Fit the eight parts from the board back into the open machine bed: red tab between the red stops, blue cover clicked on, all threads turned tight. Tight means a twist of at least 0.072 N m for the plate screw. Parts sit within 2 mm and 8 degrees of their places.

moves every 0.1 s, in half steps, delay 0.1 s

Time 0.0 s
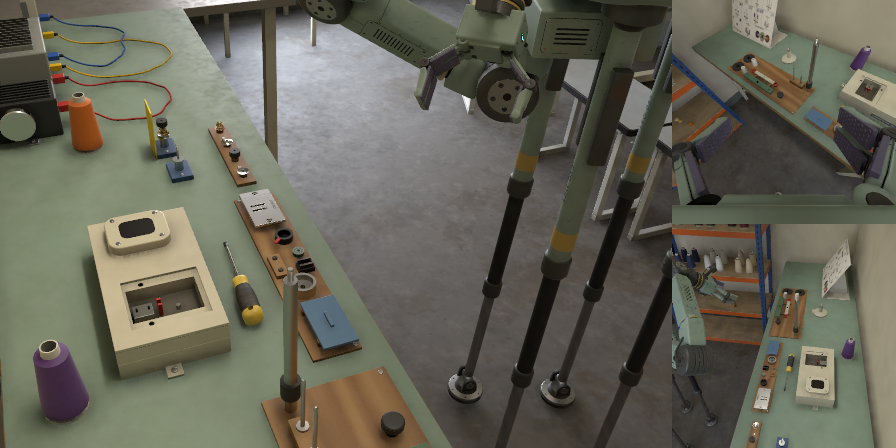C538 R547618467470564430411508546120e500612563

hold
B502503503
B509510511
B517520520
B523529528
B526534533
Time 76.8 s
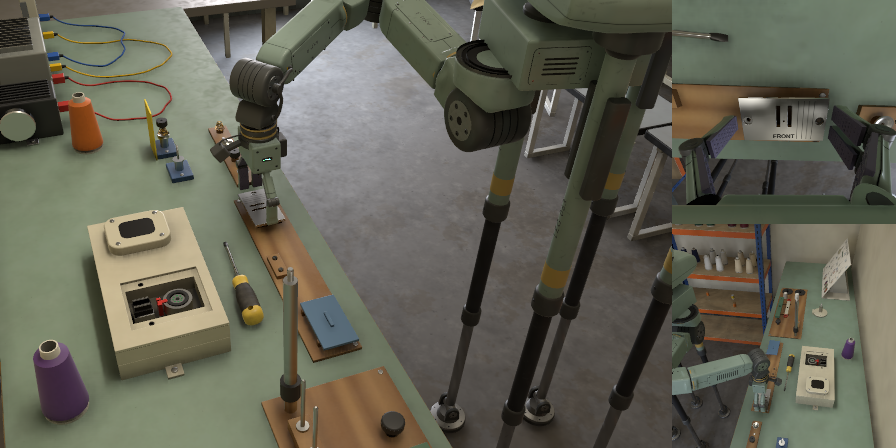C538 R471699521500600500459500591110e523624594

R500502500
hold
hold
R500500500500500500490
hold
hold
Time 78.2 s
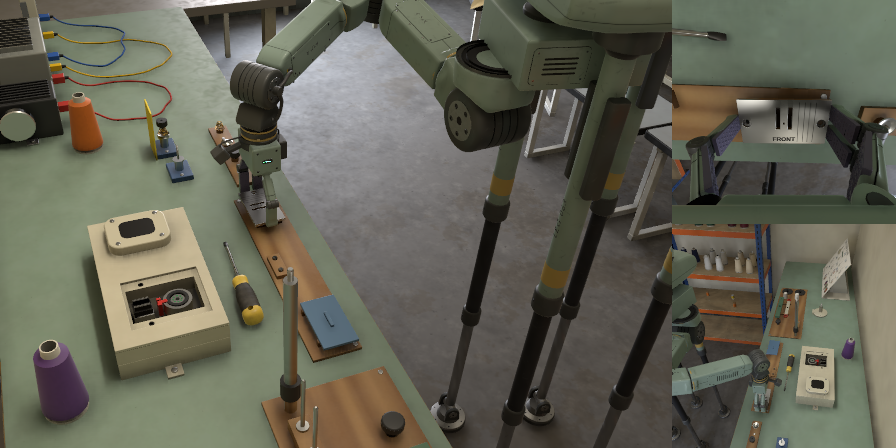C538 R471699521500600500459500591104e522624594

R497448492
R488430476
R476422453e462476465
R464440423e425508449
R452468398500502500500e404514428
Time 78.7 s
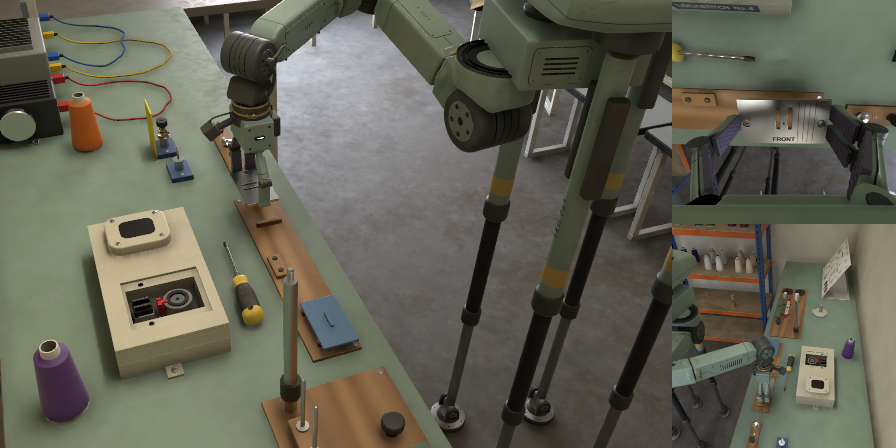C538 R467683514500600500459500591104e520618590

R446490385
R445496383500502500500
R445498383
R446500385
R445500383
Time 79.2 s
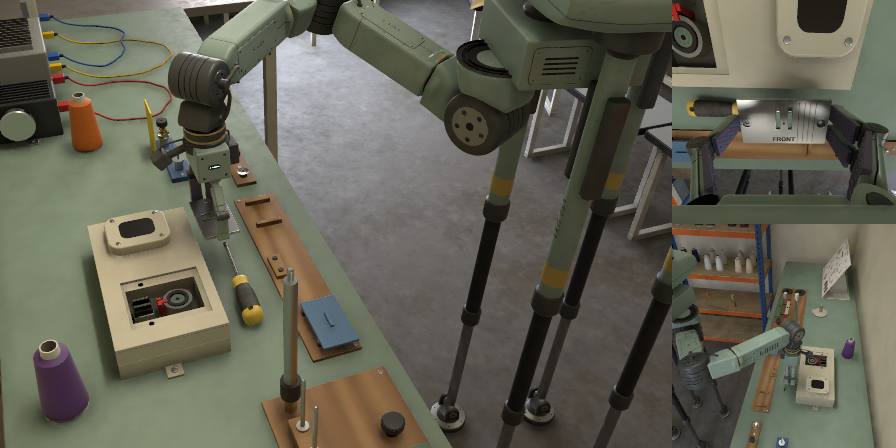C538 R453681484501600501460500592104e496619567

R446502385498502502500
R446508387
R447516391
R456522410
R465524431
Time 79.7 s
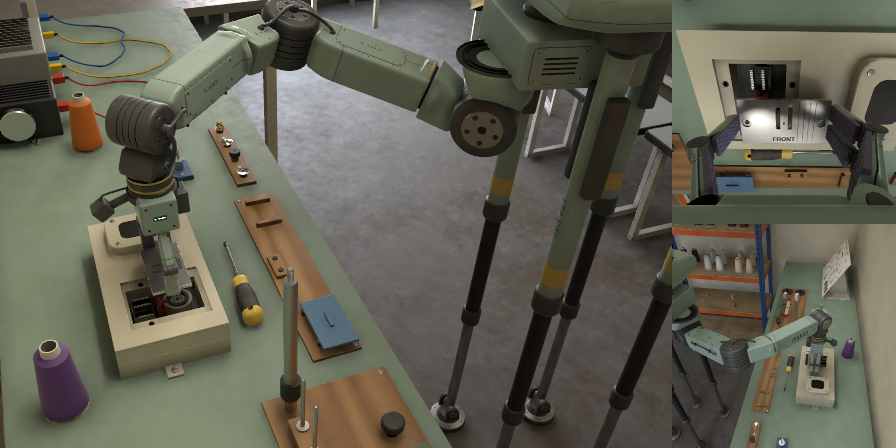C538 R439683454501600500461500592104e482622536

R476520453
R486514474500502502500
R492508489
hold
hold
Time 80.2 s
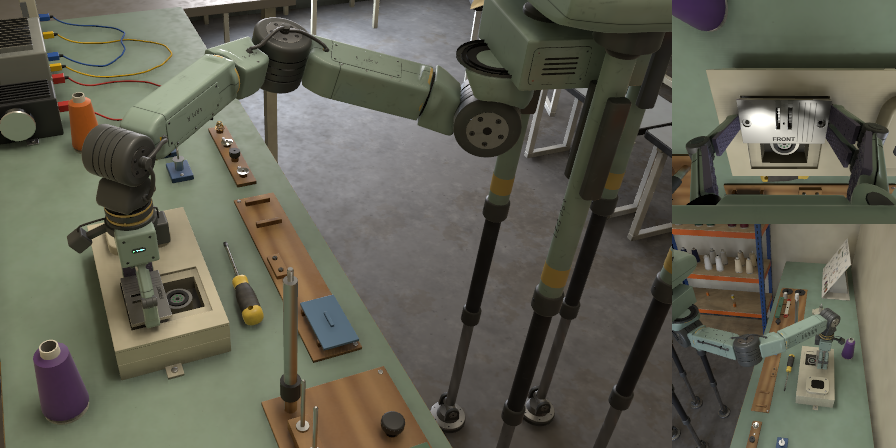C538 R434687445500600501462500592104e479626523

hold
hold
R498504500
R498508500
R500510500
R500506500
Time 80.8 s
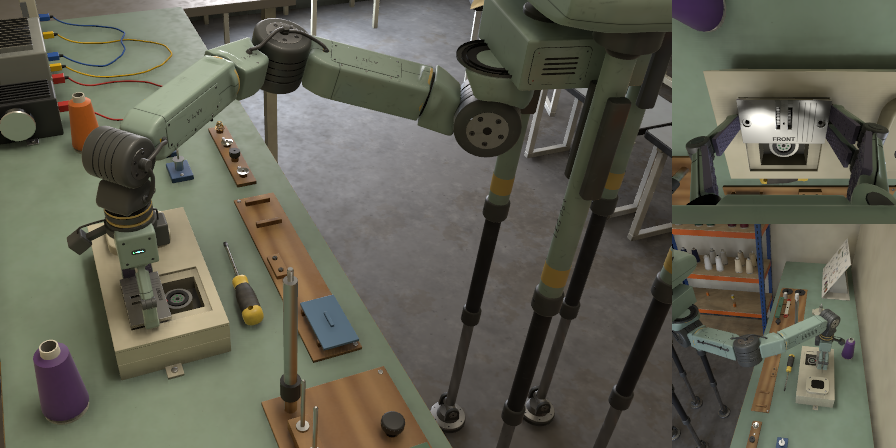C538 R434688445500600500462500592104e479627523

R500504502
R500504502500500500500
hold
hold
R500498500
R500496500
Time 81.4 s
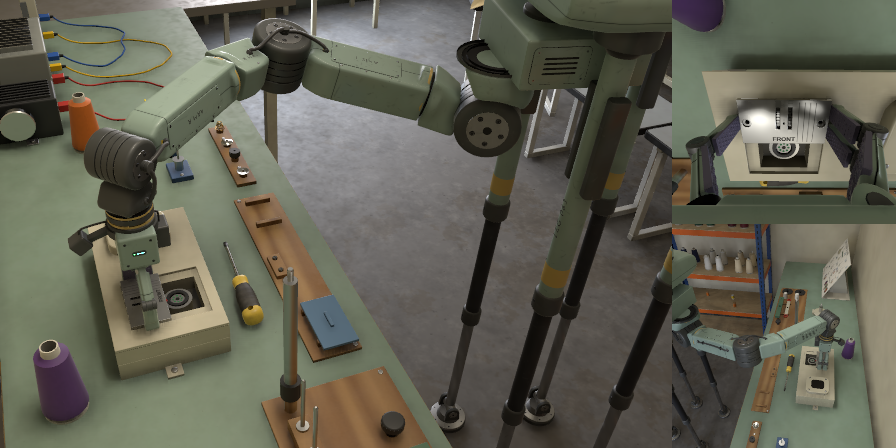C538 R434689445500600500462500592104e479627524

hold
R502498500
R500500500
hold
R500500500
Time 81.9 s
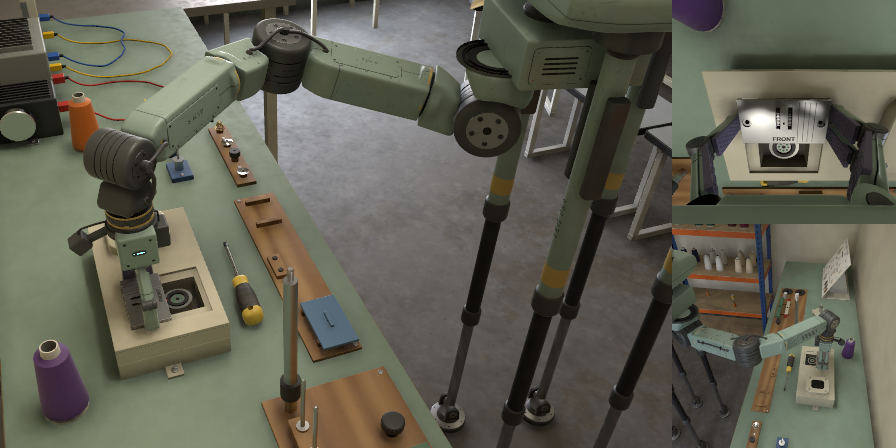C538 R434689445500600500462500592104e479627524

hold
R502500500
hold
hold
hold
R500500502
hold
hold
R498500500
R500502500
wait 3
R502500500
hold
hold
R500502500
hold
hold
R500500498
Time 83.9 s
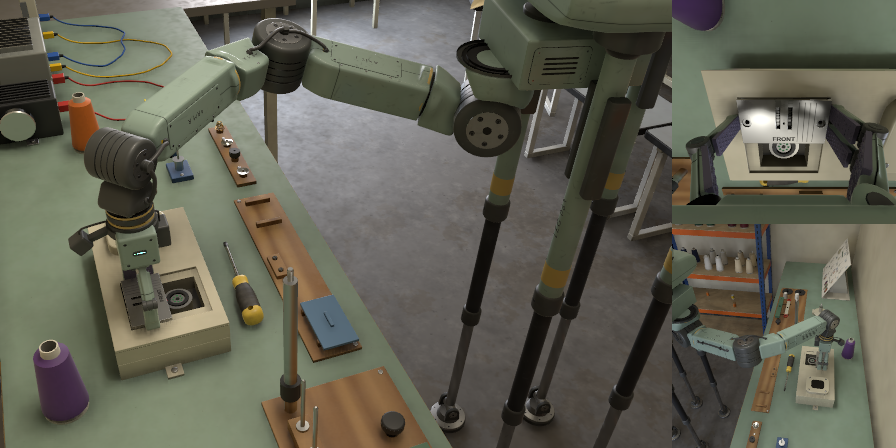C538 R434689445500600500462500593104e479627524

R500498498
hold
R500496500
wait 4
R500500500
hold
R500502500
hold
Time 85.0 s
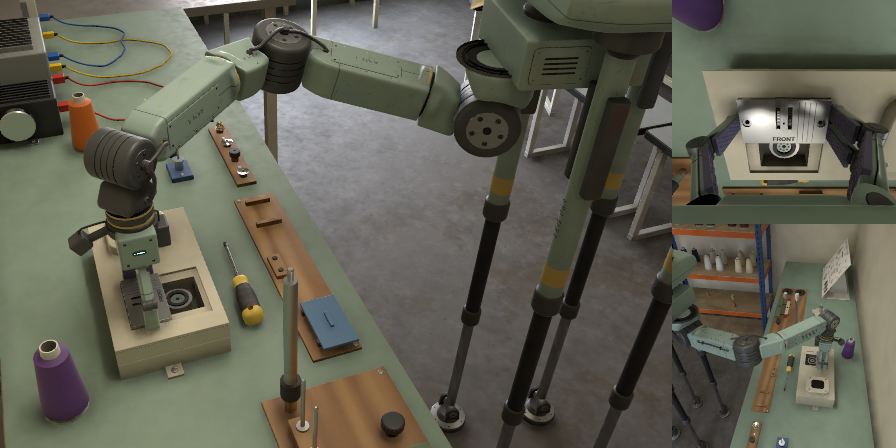C538 R434689445500600500462500592104e479627524

R500502500
hold
R500504500
hold
hold
R500504500500500500510
R500504500500500500505
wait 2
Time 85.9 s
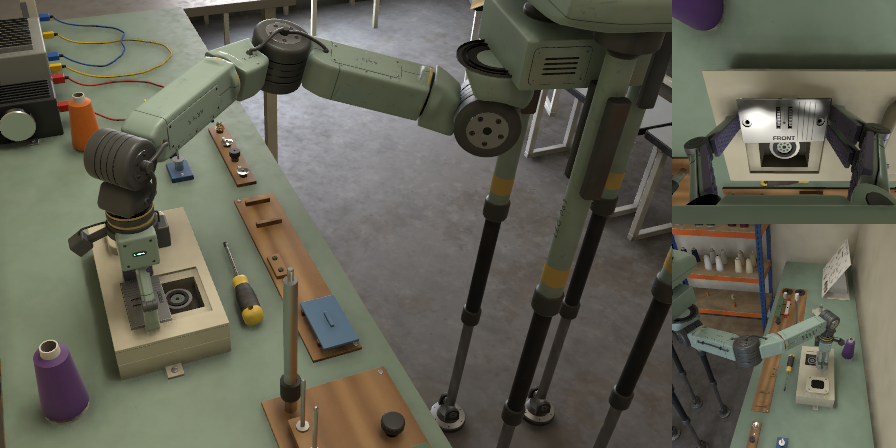C538 R434689445500600500462500592108e479627524

R498498502
R500492500
R500490500
hold
R500498500
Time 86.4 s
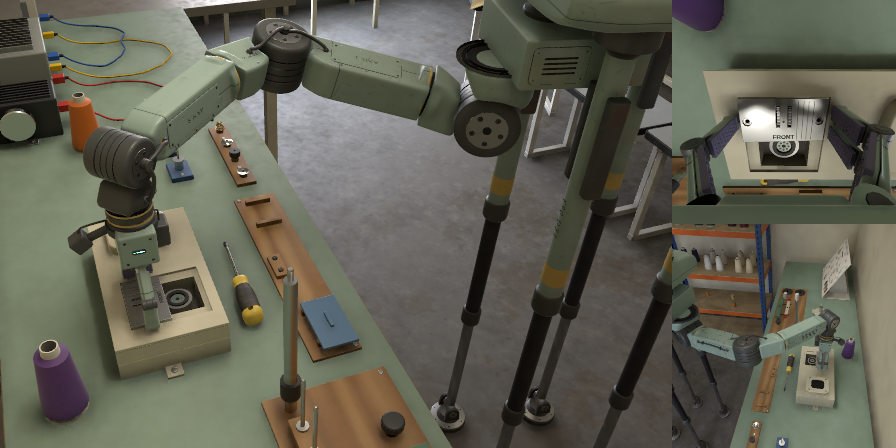C538 R434688445500600500462500592109e479627524

hold
hold
R500504500
R498508500
R498508502
hold
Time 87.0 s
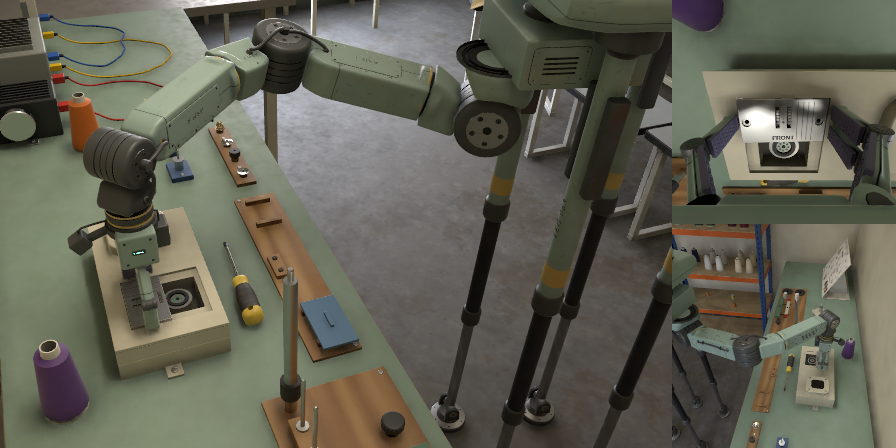C538 R434689445500600500462500592109e479627524

R501500504
hold
R498500502
hold
R500498498
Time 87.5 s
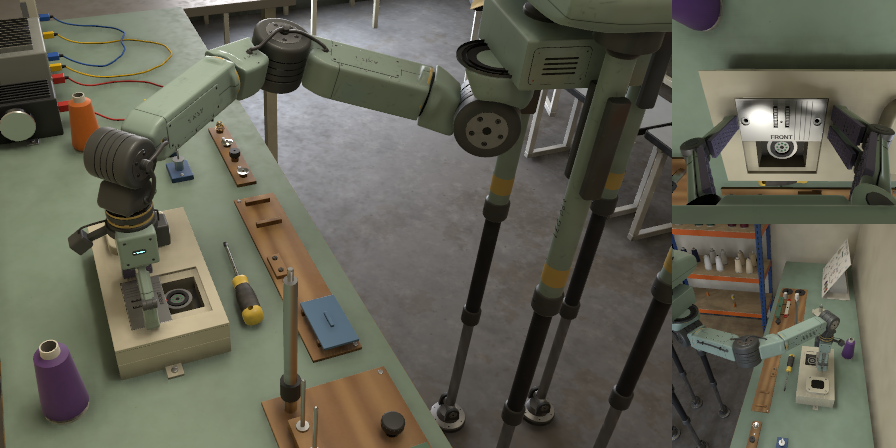C538 R434689446500600500462500592109e479627524

R501498496
hold
hold
hold
R500490500500500500460
R502482502500500502460
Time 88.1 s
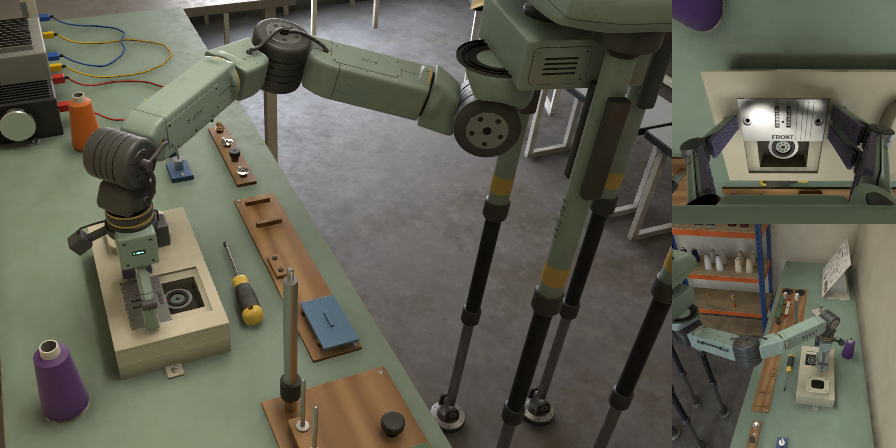C538 R434689445500600500462500593109e479627524

R507470505497496509460
R512462512493490517460
R522464527487482532460
R534476537481474547460e535468622
R543484544481468558460e544486637
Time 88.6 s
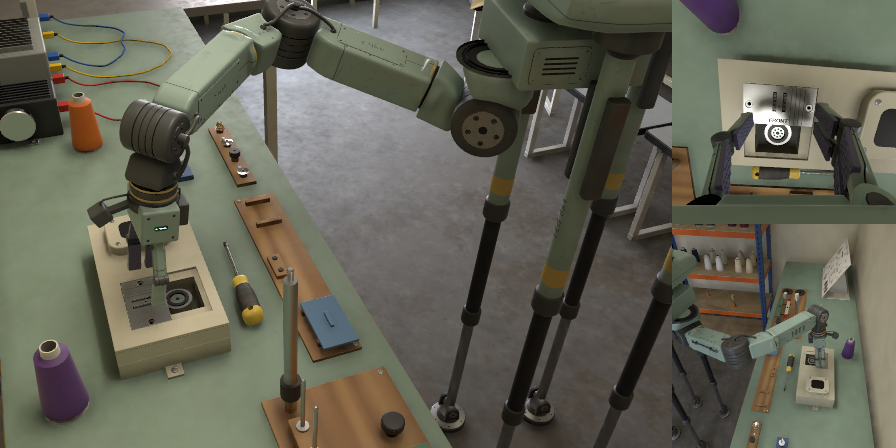C538 R438681449482598493453498588072e482621534

R550488547486466563460e547510634
R561490555492464564460e556510627
R573494564501460559466e569496615
R582504572517454534500e570494596
R587514578535454505500e560500576
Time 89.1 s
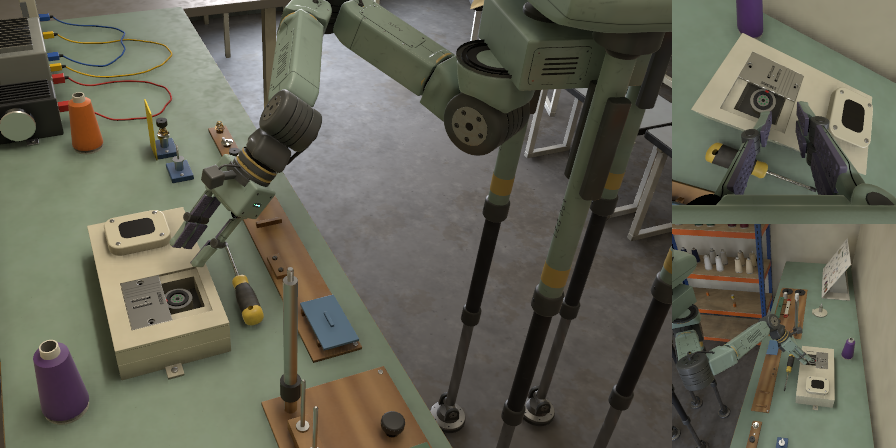C538 R454678464440575472433472569027e497619568

R576522571545460475500e539490541
R568526562548464456500e516488512
R563526555546464446500e489514496
R558524548540466443500e475526486
R549528539532470448500e473522482
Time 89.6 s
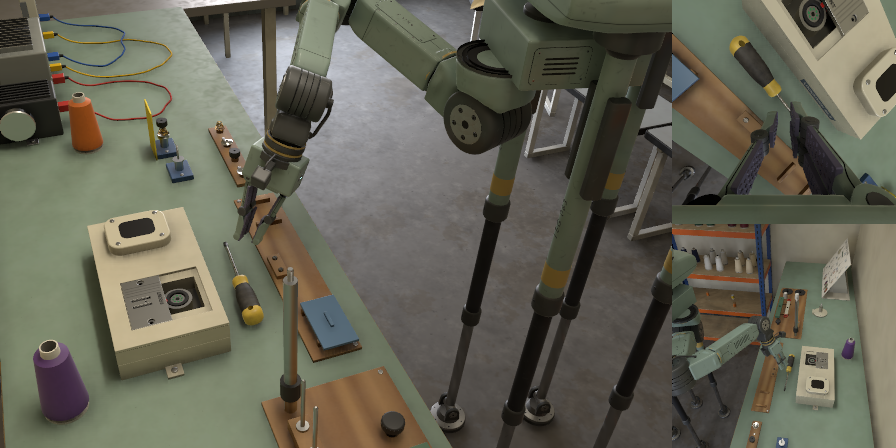C538 R472683482473595487407477529016e505619579

R539530530524476458500
R525532518516486471500
R511528508508494487500
R504516501
hold
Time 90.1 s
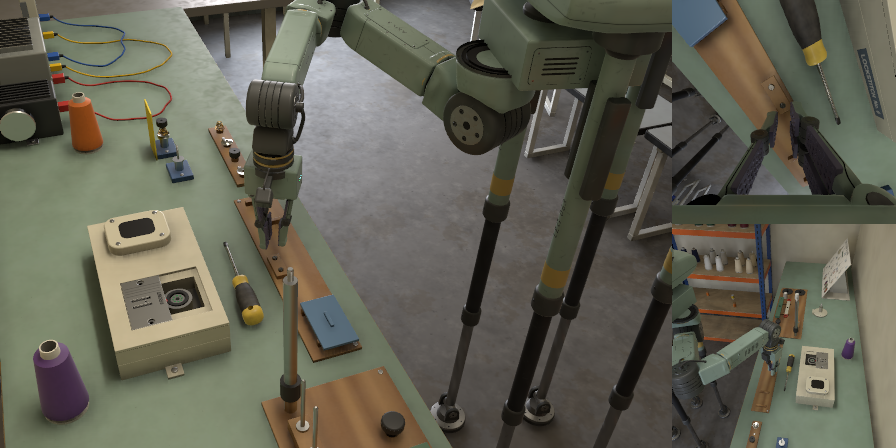C538 R479691488499600500401499513016e501624575

hold
hold
R500508500
R500516500
R502524500
R500526500
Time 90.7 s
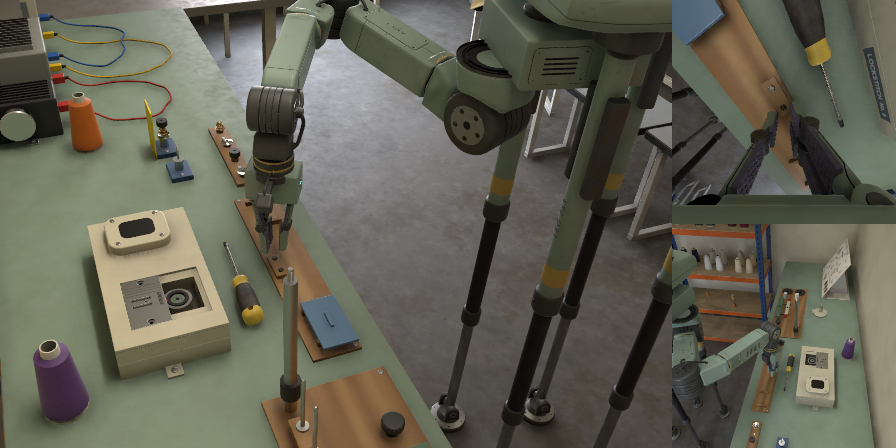C538 R480693487500600500401500513016e500625575

R500524500
R500518500
R500512500
R500508500
hold
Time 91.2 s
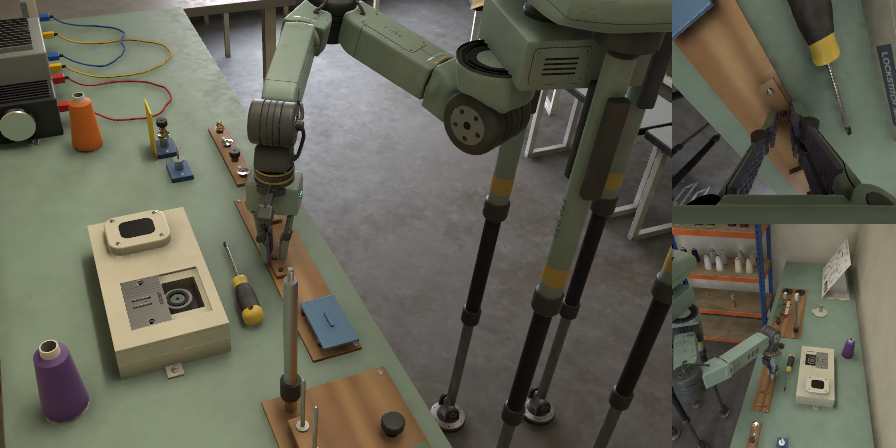C538 R480698487500600500401500513016e499627575

hold
R500504500500500498492
hold
R500502500500500500500
R502502500
hold
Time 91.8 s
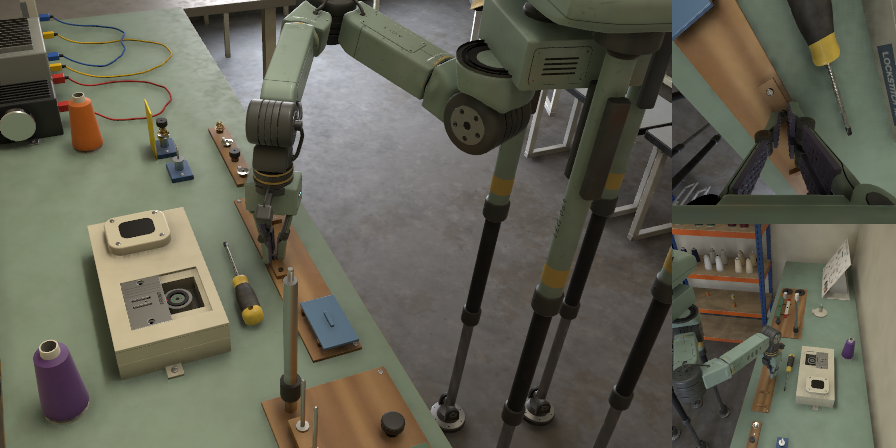C538 R480698487500600500401500513008e499628575

hold
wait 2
R500494500
R500486500
R500470500500498500500
R496454499500494500500
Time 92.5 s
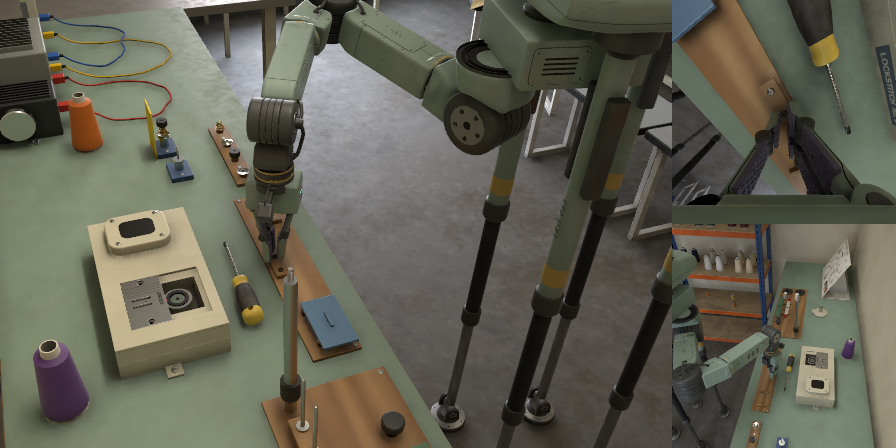C538 R480697487500600500401500513008e499627575

R482434489500476500500
R466428477500452500500
R446444464500424500500
R430466454500404500500
R423486449500394500500
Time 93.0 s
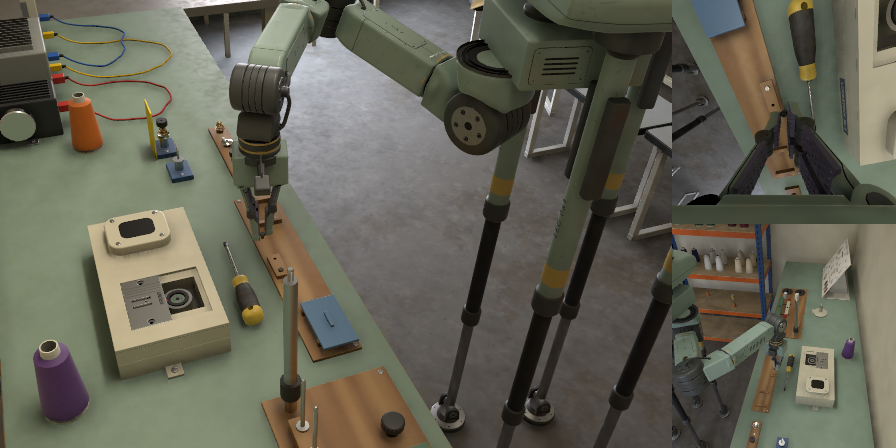C538 R473682483500600500402500479008e497623570

R425496449500394502500
R426500451500392502500
R423502449500392502500
R423504449500392502500
R426506451500394502500
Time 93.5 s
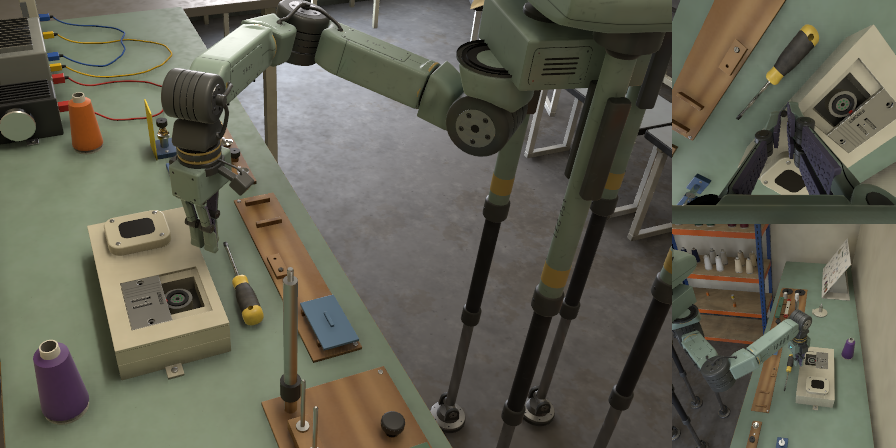C538 R452679470501600500463500407008e485630553

R426508453500396502500
R428512453498398502500
R441512461498416502500
R450510467500432502500
R466508479500452502500
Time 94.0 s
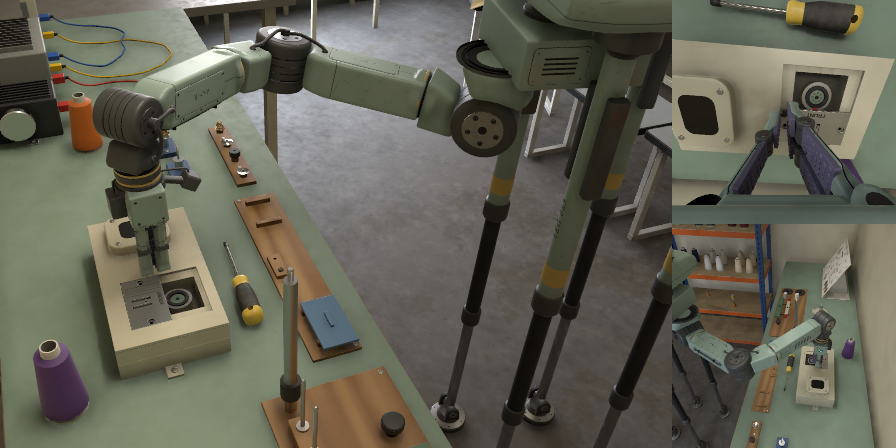C538 R434681458501600500550499414008e479634535

R480508487500472502500
R491504495498486502500
hold
R500500500500500502500
hold
